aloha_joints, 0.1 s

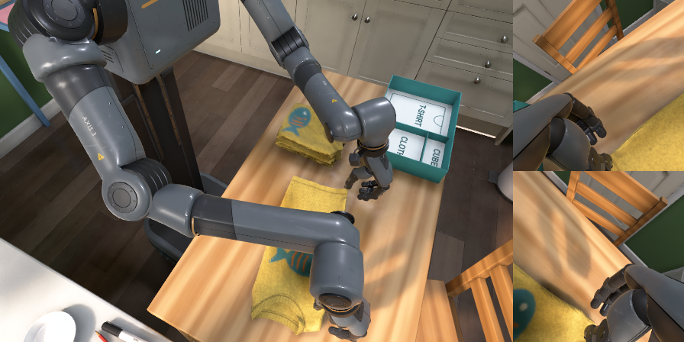R joints 38 24 -24 67 34 -79 7, 647 -235 868, -37 -10 -92, 89 23 -38, 23, tips 17 27 123, 25 66 125, 6 66 125, -14 66 121. L joints 32 13 -37 83 19 -90 55, 577 63 868, -38 -10 -92, -90 -19 39, 23, tips 17 -27 124, 25 -66 125, 6 -66 125, -14 -67 121. Torso joints 735. Base. Camera 626 -442 1541, -34 49 -80, 83 56 -1
[0.551, 0.234, -0.640, 1.452, 0.327, -1.570, 0.954, 0.24, 0.017, -0.027, 0.124, 0.025, -0.066, 0.125, 0.006, -0.066, 0.125, -0.014, -0.067, 0.121, 0.661, 0.426, -0.427, 1.171, 0.602, -1.387, 0.121, 0.24, 0.017, 0.027, 0.123, 0.025, 0.066, 0.125, 0.006, 0.066, 0.125, -0.014, 0.066, 0.121, 0.735, 0.000, 0.000, 0.000]

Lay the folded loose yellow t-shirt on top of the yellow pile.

[0.529, 0.261, -0.658, 1.551, 0.301, -1.563, 0.914, 0.24, 0.017, -0.027, 0.124, 0.026, -0.066, 0.125, 0.006, -0.067, 0.125, -0.015, -0.067, 0.121, 0.505, 0.481, -0.374, 1.446, 0.548, -1.419, 0.199, 0.24, 0.017, 0.027, 0.123, 0.025, 0.066, 0.125, 0.006, 0.066, 0.125, -0.015, 0.066, 0.121, 0.735, 0.000, 0.000, 0.000]
